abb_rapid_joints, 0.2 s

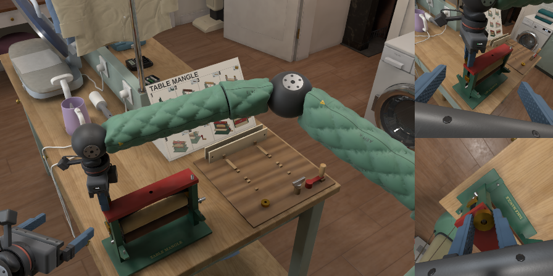R joints 108 -8 -104 67 -67 82 8, 778 336 227, 0 0 -100, 89 -45 0, 29. L joints -45 83 62 119 -48 49 -40, 630 471 364, 53 -76 -37, -82 -58 0, 110. Torso joints 686. Base. Camera 1 536 1032, 65 -45 -62, -58 -81 -1
T_ROB_R: MoveAbsJ [108.1,-7.8,-103.7,67.3,-67.2,82.1,8.2], vmax, fine, tool0;
T_ROB_R: g_MoveTo 28.8;
T_ROB_L: MoveAbsJ [-45.3,83.1,62.4,119.4,-47.6,49.0,-40.1], vmax, fine, tool0;
T_ROB_L: g_MoveTo 110.0;
Set_torso [686.0];
Set_base [0.0,0.0,0.0];

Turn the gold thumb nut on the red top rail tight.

T_ROB_R: MoveAbsJ [109.8,-8.3,-106.2,67.4,-64.5,80.5,36.5], vmax, fine, tool0;
T_ROB_R: g_MoveTo 0.0;
T_ROB_L: MoveAbsJ [-45.2,83.0,62.4,119.4,-47.6,49.0,-40.1], vmax, fine, tool0;
